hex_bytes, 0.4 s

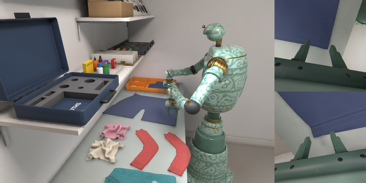R 307 738 1728, 0 100 -1, -95 0 32, 52. L 270 741 1292, 2 100 -1, 94 -2 -34, 52. Base. Camera 1606, 0 38 92, 100 0 0

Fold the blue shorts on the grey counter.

81082C94280080080086E8017F594280080080086E800800800
